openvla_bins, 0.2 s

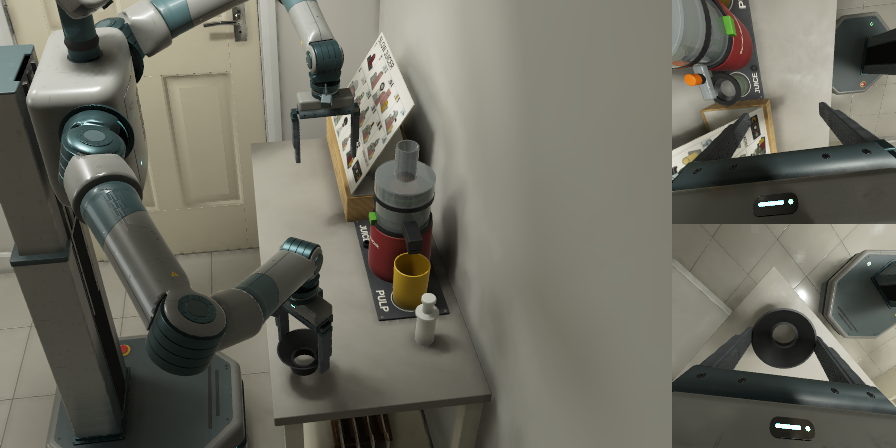R -68 265 1523, 0 77 63, -72 -44 54, 110. L -26 -173 1794, 0 77 63, -98 12 -15, 128. Base. Camera 1242, 0 -78 -63

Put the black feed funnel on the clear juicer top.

141 93 125 129 126 126 199 128 128 128 128 128 128 255 128 128 128
